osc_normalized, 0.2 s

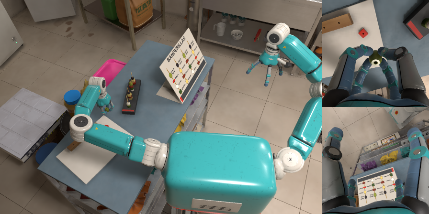R 439 -205 435, 0 0 -100, 0 100 0, 126, tips 0 -73 123, 72 0 123, 0 72 123, -72 0 123. L 380 595 153, 1 -1 -100, 100 -5 1, 18, tips 0 15 123, 15 0 123, 0 -17 122, -17 0 123. Base. Camera -491 124 1313, 61 11 -78, 12 -99 -5

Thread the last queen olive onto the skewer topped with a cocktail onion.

[0.000, 0.000, 0.000, 0.000, 0.000, 0.000, -1.00, 0.000, 0.000, 0.000, 0.000, 0.000, 0.000, 0.000, 0.000, 0.000, 0.000, 0.000, 0.000, 0.230, -0.168, 0.071, -0.002, 0.004, 0.062, 0.94, 0.000, 0.000, 0.000, 0.000, 0.000, 0.000, 0.000, 0.000, 0.000, 0.000, 0.000, 0.000, 0.000, 0.000, 0.000]
